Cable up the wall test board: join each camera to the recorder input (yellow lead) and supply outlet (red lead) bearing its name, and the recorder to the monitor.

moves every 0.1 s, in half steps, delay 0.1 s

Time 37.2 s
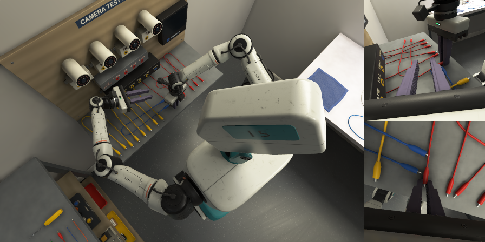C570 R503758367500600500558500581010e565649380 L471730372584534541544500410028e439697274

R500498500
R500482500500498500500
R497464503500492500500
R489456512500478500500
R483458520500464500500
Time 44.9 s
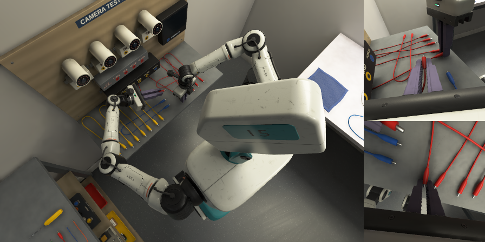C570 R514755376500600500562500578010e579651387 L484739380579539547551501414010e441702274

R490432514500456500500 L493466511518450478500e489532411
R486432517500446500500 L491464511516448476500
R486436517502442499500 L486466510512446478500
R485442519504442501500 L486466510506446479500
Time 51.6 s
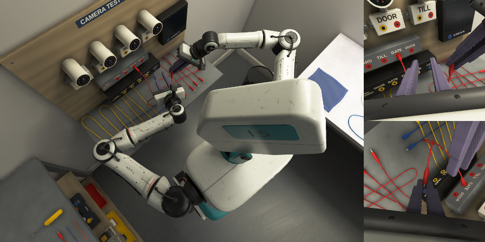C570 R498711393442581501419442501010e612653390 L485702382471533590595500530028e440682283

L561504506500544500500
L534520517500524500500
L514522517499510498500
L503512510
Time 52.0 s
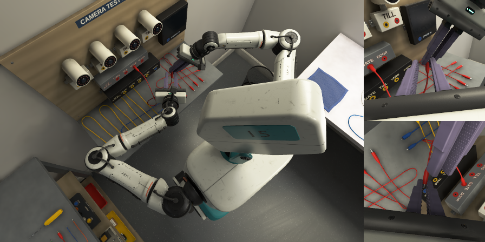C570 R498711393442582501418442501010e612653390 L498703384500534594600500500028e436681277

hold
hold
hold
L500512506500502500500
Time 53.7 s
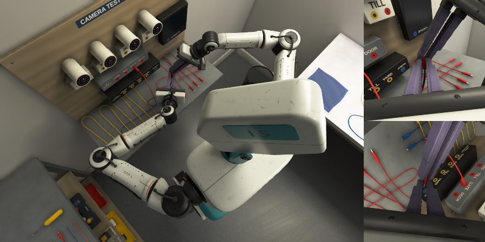C570 R498711393442582501418442501010e612653390 L499711388503534594600500496010e438686278

hold
R500500500500500500516
hold
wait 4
R506494505
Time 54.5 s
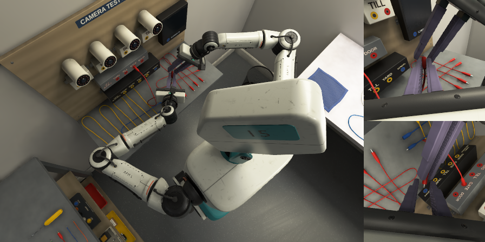C570 R498711393442582501418442501026e612653390 L499711388504534594600500496010e438686278

R515484514
R524480511
R532488494
R527498485 L490496495500498500500
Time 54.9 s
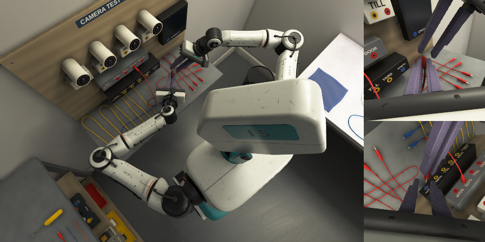C570 R502708395442581501419442501026e615653389 L499711388504534594600500496010e437686278

L473492487500492500500
L449484478499486498500
L427478468499478498500
L412474460500472500500
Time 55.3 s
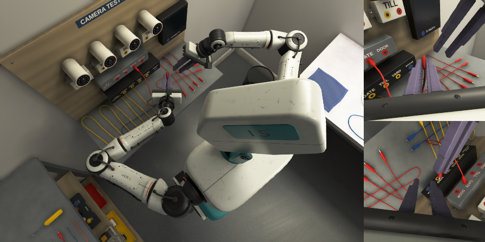C570 R504708393442581501419442501026e618653389 L491708385497534594600500504010e436685274

L405472456500470500500
L398468454500470500500
L397468452500468500500
L397470452500468500500
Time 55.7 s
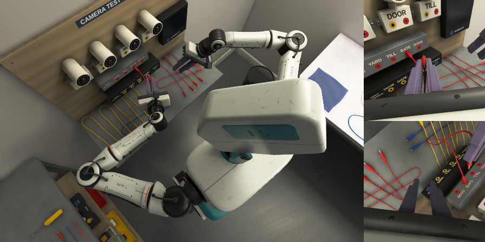C570 R504708393442582501418442501026e618653389 L469702375476534591597499526010e431681264

L397470452498468501500
L399468451498468501500
L399470451500468500500
L399470451500468500500
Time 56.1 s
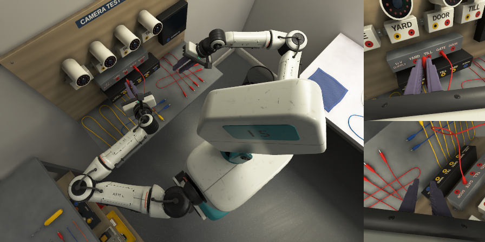C570 R504708393442582501418442501026e618653389 L447695365456535582588500548010e428677253

L399468450500468500500
L402472459498472501500
L408478478499476502500e499484482
L426484498501484502500e498484494
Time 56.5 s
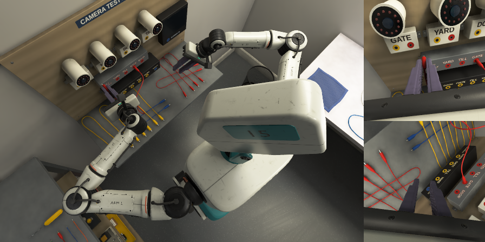C570 R504708393442582501418442501026e618653389 L425689355439535571576500565010e427674245

Re499498498 L451494517500492500500e500494506
L473498521
L489498512
hold
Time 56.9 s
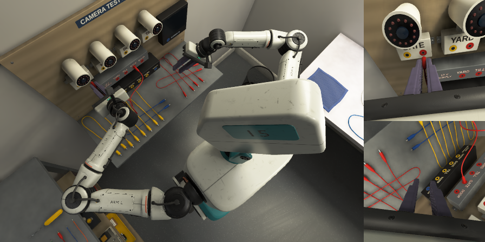C570 R504708393442582501418442501026e618653388 L416688358435535567572500570010e427672245

hold
hold
hold
hold
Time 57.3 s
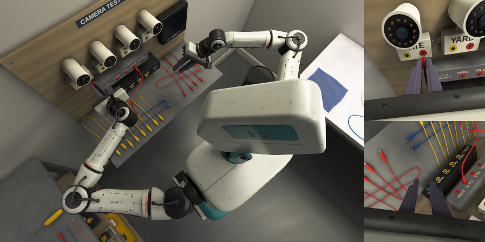C570 R504708393442582501418442501026e618653388 L416688358435535567572500570010e427672245

hold
hold
L495500504
L488498508502500501500
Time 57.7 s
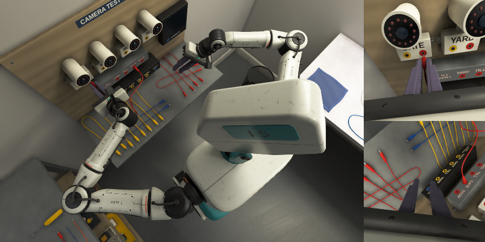C570 R504708393442582501418442501026e618653388 L416688358435535567572500570010e427672245

L486498510
L490500509
L493500511
L490500509
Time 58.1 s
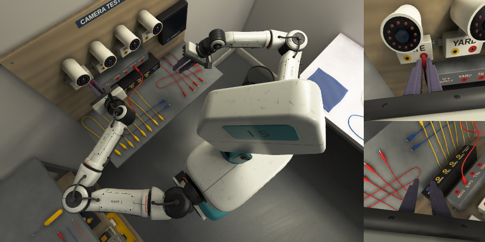C570 R504708393442582501418442501026e618653388 L413687360435534568572500570010e427672246

R500500500 L492500507
hold
L492500507
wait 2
L495500504
L499500498
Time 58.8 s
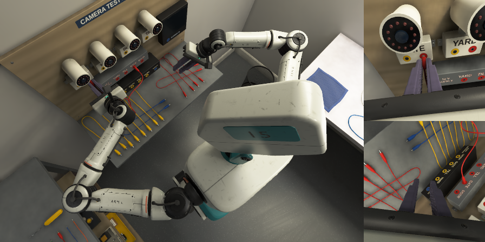C570 R504708393442582501419442501026e618653388 L413687360435534567572500570010e427672247

L503502495
L506502492
L506500494
hold
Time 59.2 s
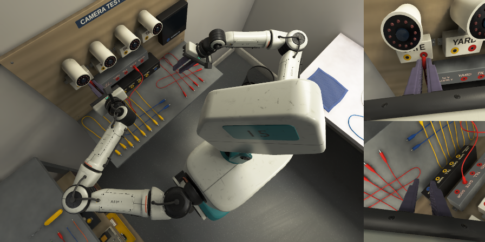C570 R504708393442582501418442501026e618653388 L414688359435534568572500570010e427673246

L497500505
L492500509
L490500509
L490500509
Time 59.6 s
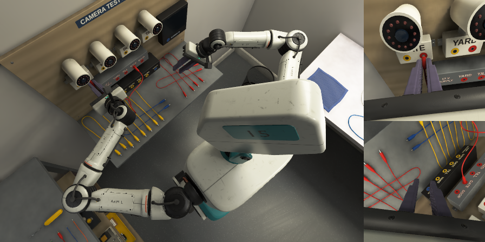C570 R504708393442582501418442501026e618653388 L413688360435534568572500570010e427673246

L492500507
hold
hold
hold
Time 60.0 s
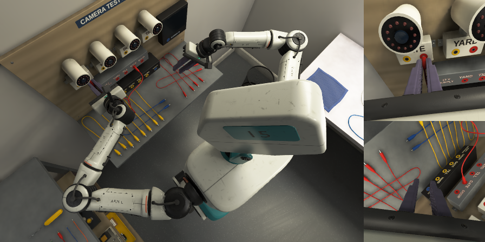C570 R504708393442582501418442501026e618653388 L413688361435534568572500570010e427673247

hold
hold
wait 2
L492500507
L487500512
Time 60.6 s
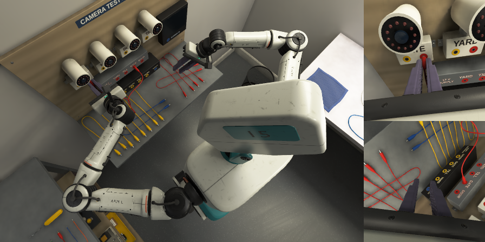C570 R504708393442582501418442501026e618653388 L413688361435534568572500570010e427673247

L483500514
L480500517
L477500520
L479500519
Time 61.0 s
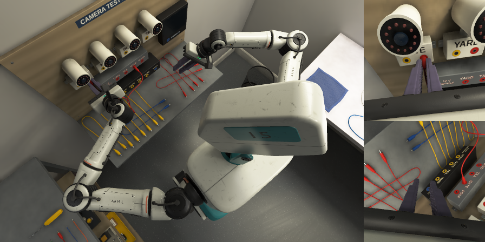C570 R504708393442581501419442501026e618653388 L411688362435535567572500569010e427673247

L478500517
L480500517
L485500513
L490500507
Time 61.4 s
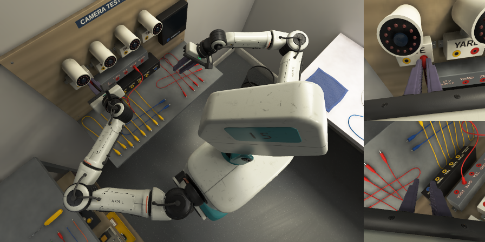C570 R504708393442581501419442501026e618653388 L411688362435535567572500569010e427673248

L495500504
L500500500
L502500499
hold
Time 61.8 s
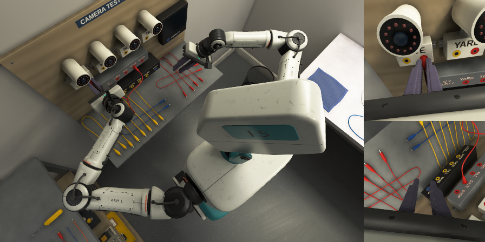C570 R504708393442582501418442501026e618653388 L411688362435534567572500570010e427673247

hold
L502500499500500500514
hold
hold
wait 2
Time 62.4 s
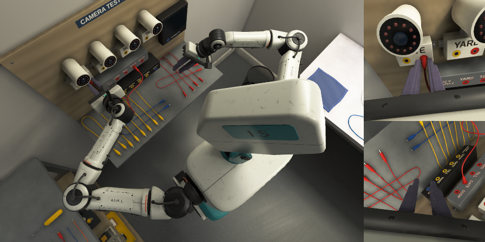C570 R504708393442582501418442501026e618653388 L412688362435534568572500570024e427673247

hold
R501504502491500499503 L508498491
R504510505480502498500 L522496476
R509516508465504496500 L536490462
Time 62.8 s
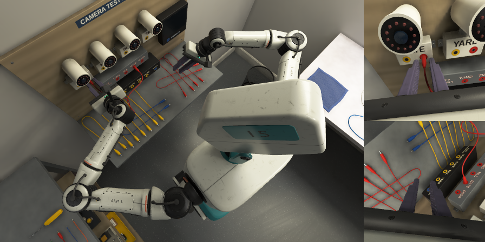C570 R504709393443582498418443504027e618653389 L413687361435534568572500570024e427673247

R512522511453506496500 L547480450
R512526513446506494500 L554464446500506500500
R511526515446506494500 L554444446500514500500
R511522515444506494500 L552442459508522491503
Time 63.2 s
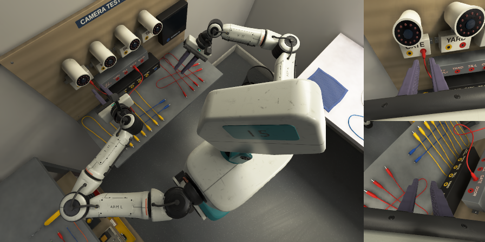C570 R506713396445580475417450524029e615660390 L422683351436534569573500568024e427671241

R510522514444506494500 L551458482525526478500
R511522515444506494500 L545480505536524466500
R510520518446508494500 L538500522540520460500
R510520520448508493500 L535510527541518458500
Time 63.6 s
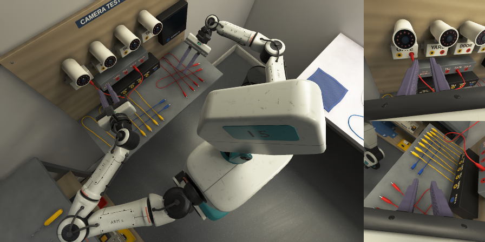C570 R509718399446562443417471547029e606670392 L434674347456528585582474551027e429670226

R508518520450506494500 L537510524538516459500
R507514517456506495500 L537508518532516463500
R506510513469504495500 L536506514527516466500e507512475
R504508511478504496500 L536504508524516470500e507508483
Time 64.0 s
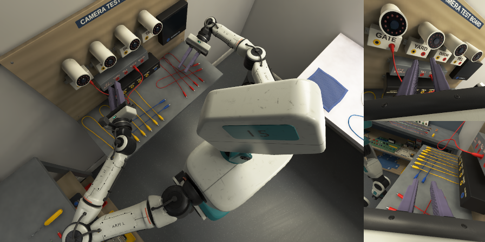C570 R511722403445541427418493557029e591680391 L442676352473515595573439530027e431675219

R502506508485502498500e418522473 L538504507522518470500
R503504503491502499500e440516481 L550504506523522466500
L563502501525528459500
L579506497524534455500
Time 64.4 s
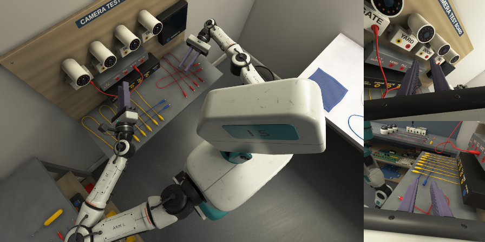C570 R512723404445534424419500559029e576685387 L452677353490502599558419507027e432678216

L584514495518540457500
Re491500497 L586522493511544461500
Re486502494 L585530491502546466500
Re484502495 L581542492490548474500
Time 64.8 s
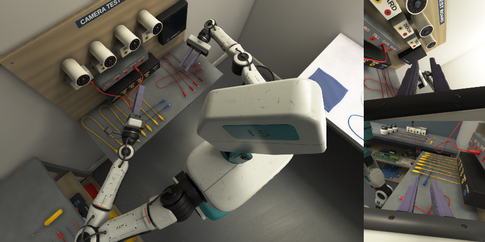C570 R512723404445534424419500559029e578685387 L470680352519490598529406484027e435689214

Re484502495 L575552494480552481500
Re484502495 L563560493470550492500
Re484502495 L548564494464546505500e473466542
Re484502495 L536568493456538514500e474462550
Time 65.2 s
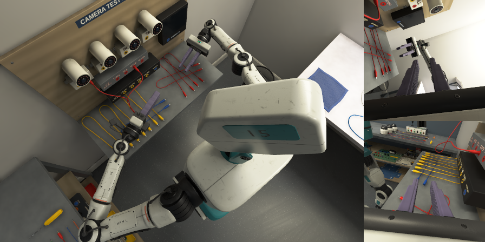C570 R512723404445534424419500559029e578685387 L485692350552502585514401493027e435694218

Re484502495 L527572494452532521500
Re484502495 L519570492449526526500
Re484502495 L510568493449522530500
Re484502495 L504564493450516534500
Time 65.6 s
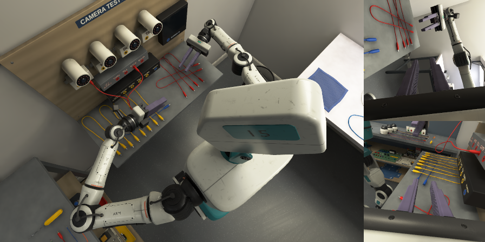C570 R512723404445534424419500559029e578685387 L490707349566539564532408523027e430686230

Re484502495 L501562491451510538500
Re484502495 L499560490452506540500
R500500500e484502496 L496558489453502544500
L495556491456498547500
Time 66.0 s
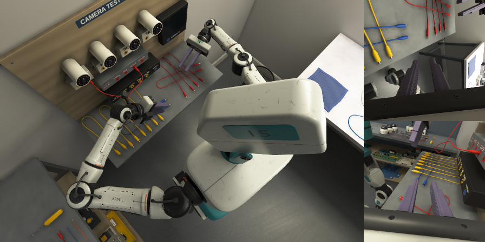C570 R512723404445534424419500559029e578685387 L490721347554575538557434549027e428677248

L493554492460494548500
L493554490463492549500
L491556490465492549500
L491566492471492542500
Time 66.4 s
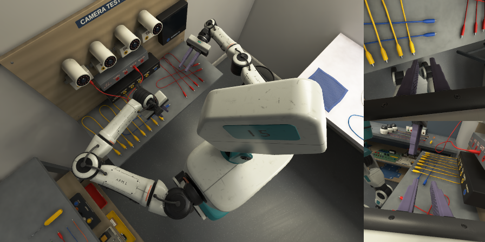C570 R512723404445534424419500559029e577685387 L489733345520597514572476565027e432668270

Re488502495 L494574494478494532500
L497568497486496517500
L499552498
L502528499501500502500
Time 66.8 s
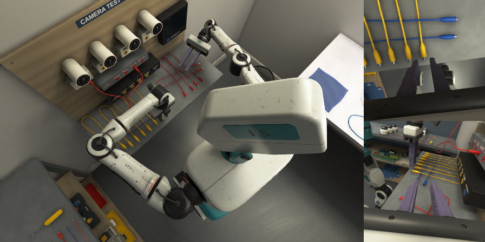C570 R512723404445534424419500559029e575685386 L488747344500600500571500570027e440668286

hold
hold
L500500500
L500502500
L500512500
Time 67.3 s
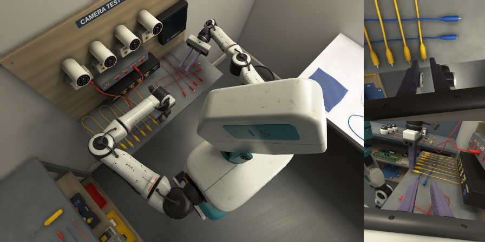C570 R512723404445534424419500559029e576685386 L488750344500600500572500570027e441669286

L498524501
L498528501
L500524500
L500518500
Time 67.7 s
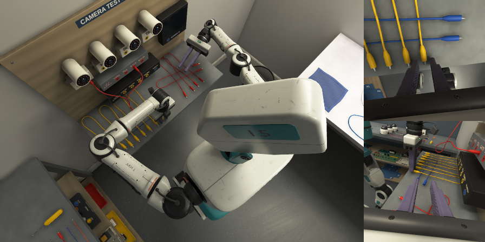C570 R512723404445534424419500559029e576685387 L487754344500600500571500570027e441672287

L500516500
hold
L501504502500502500473
L501500502
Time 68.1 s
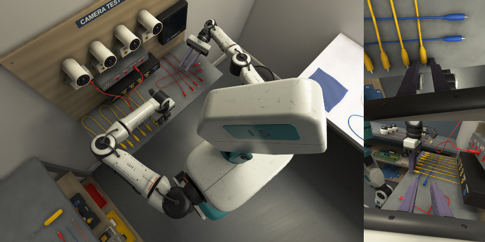C570 R512723404445534424419500559029e576685387 L487757344500600500572500570027e441674287

hold
hold
hold
hold
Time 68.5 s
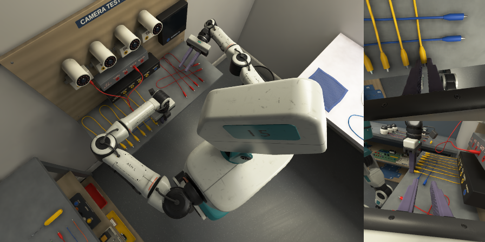C570 R512723404445534424419500559029e576685387 L488757344500600500572500569013e441674287

L501498502
L507486508
L515474522
L529480546e531486545
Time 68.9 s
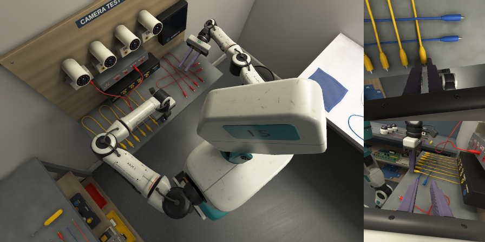C570 R512723404445534424419500559029e576685387 L489755345500600500572500569013e442673288

L543492564
L549498577
L546500580
L541500579
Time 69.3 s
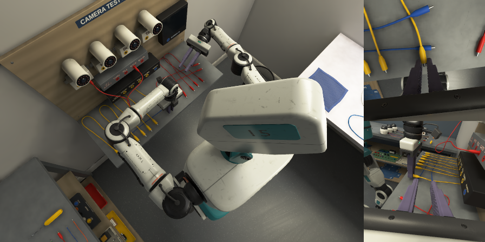C570 R512723404445534424419500559029e577685387 L496753357500600499572501569013e452672299

L537496581
L529492579502510499500
L516490572502524499500
L496486541502540501500
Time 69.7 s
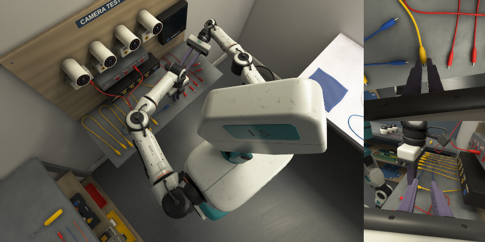C570 R512723404445534424419500559029e577685387 L505752377500600499576501565013e468674311

R498500499 L480484508502554501500
R490504488 L470482490502558499500
R482510476 L469484482499556498500
R476514461e555498516 L469484480498558501500
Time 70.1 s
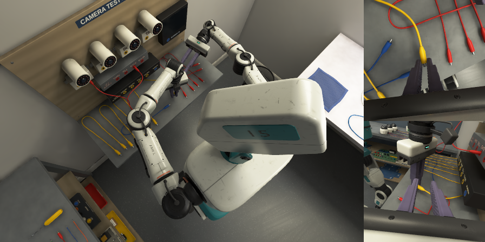C570 R510723402445534424419500559029e580685388 L501749379500600500595500532013e470673311

R463518447e544498514 L468484478498560501500
R453524435 L466482479499562498500
R449528428 L466482479499562498500
R451526429 L466480479500562500500
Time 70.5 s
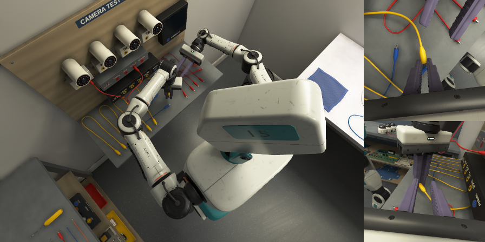C570 R501728390445534424419500559029e590685390 L494745374500600500599500486013e462671307

R455522436 L468482478500562500500
R461518449 L472486484498552501500
R472514463 L479490487498540501500
R485508479 L488494493500524500500
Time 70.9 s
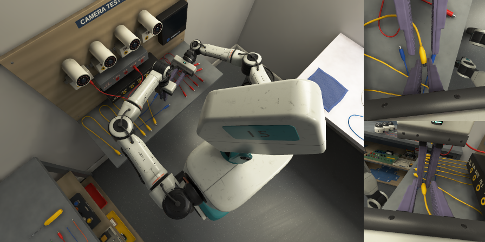C570 R492732377445534424419500559029e590688390 L487742370500600500585500447013e456669303

L494496495500510500500
hold
hold
R498512499502498499500
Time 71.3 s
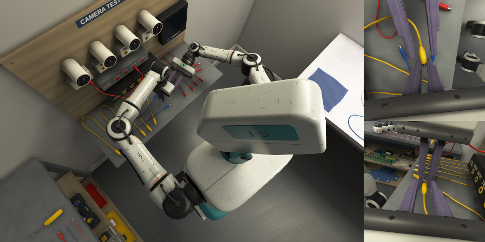C570 R491733376445534424419500559029e590689389 L486741369500600500581500441013e454668301

R493524496
R491528492501498498500
R493524492501498498500
R494516494502498499500
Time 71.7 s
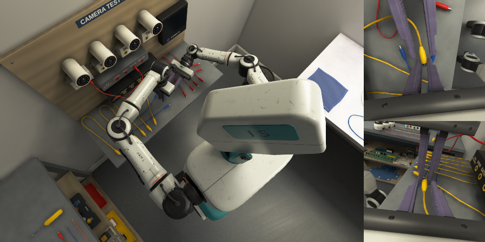C570 R490738374446536424418500558029e587691388 L486741369500600500581500441013e454668301

R494512495
R497508497
R499502498500500500471
R500500500
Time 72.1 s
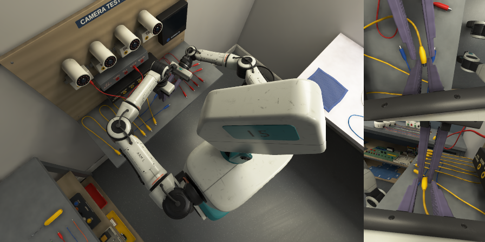C570 R489740373447536423418500557029e585692388 L486741369500600500581500441013e454668301

hold
hold
hold
hold
hold
